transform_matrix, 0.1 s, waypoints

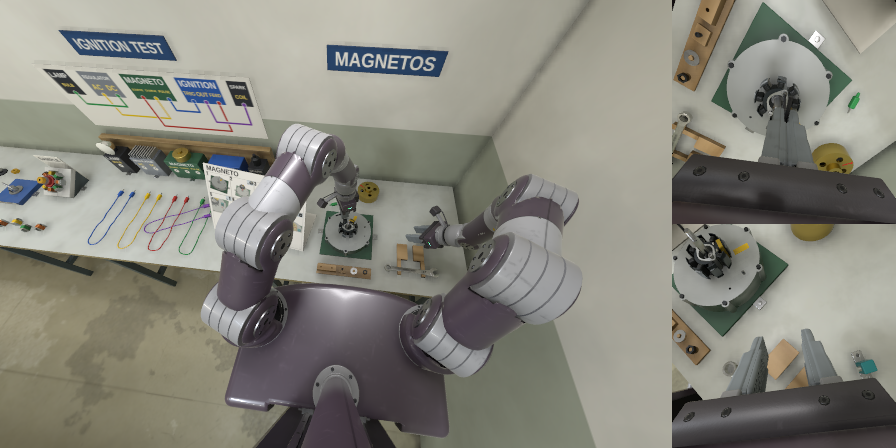R 428 -242 934, 39 48 -79, 77 -64 -1, 40. L 467 27 965, 0 0 -100, 90 43 0, 3. Base. Camera 9 6 1688, 49 6 -87, 11 -99 0
right matrix: 0.510 0.766 0.391 0.428 0.599 -0.643 0.477 -0.242 0.617 -0.009 -0.787 0.934; gripper: 0.040
left matrix: -0.427 0.904 -0.002 0.467 0.904 0.427 -0.005 0.027 -0.004 -0.004 -1.000 0.965; gripper: 0.003
base: 0.000 0.000 0.000

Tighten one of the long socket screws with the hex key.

left matrix: -0.983 0.182 -0.003 0.469 0.182 0.983 -0.006 0.028 0.001 -0.006 -1.000 0.965; gripper: 0.000
